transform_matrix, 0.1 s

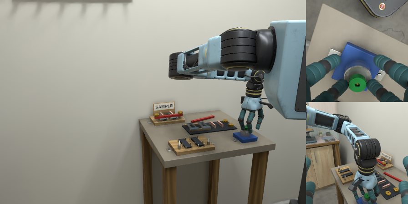R 337 -80 317, 7 100 -7, 100 -7 0, 112, tips 19 -66 131, 19 66 131, -19 66 131, -19 -66 131. L 382 109 61, -1 0 -100, -75 66 1, 40, tips 19 28 131, 19 -28 131, -19 -19 130, -19 21 131. Base. Camera -623 359 468, 94 15 -29, 15 -99 -2
right matrix: 0.004 0.998 0.069 0.337 0.070 -0.069 0.995 -0.080 0.998 0.001 -0.070 0.317; gripper: 0.112; thumb: 0.019 -0.066 0.131; index: 0.019 0.066 0.131; middle: -0.019 0.066 0.131; ring: -0.019 -0.066 0.131
left matrix: -0.662 -0.750 -0.006 0.382 -0.750 0.662 0.001 0.109 0.004 0.005 -1.000 0.061; gripper: 0.040; thumb: 0.019 0.028 0.131; index: 0.019 -0.028 0.131; middle: -0.019 -0.019 0.130; ring: -0.019 0.021 0.131
base: 0.000 0.000 0.000

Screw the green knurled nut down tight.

right matrix: 0.003 0.998 0.069 0.337 0.070 -0.069 0.995 -0.080 0.998 0.002 -0.070 0.317
left matrix: -0.215 -0.977 0.001 0.390 -0.977 0.215 0.002 0.105 -0.002 0.000 -1.000 0.060; gripper: 0.042; thumb: 0.019 0.029 0.131; index: 0.019 -0.029 0.131; middle: -0.019 -0.024 0.131; ring: -0.019 0.025 0.131
